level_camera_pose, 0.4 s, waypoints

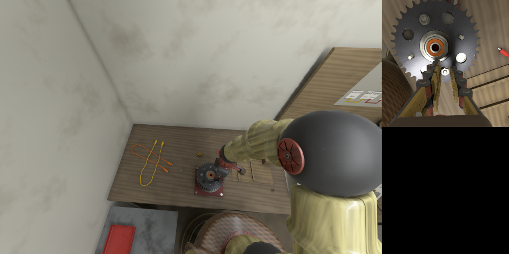R 158 839 261, 0 100 0, 40 0 91, 17. Base. Camera 976, 0 82 57, 100 0 0
R540710315500600500540500591017 B500500500

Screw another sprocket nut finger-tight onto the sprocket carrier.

R539710315500600500494500600019
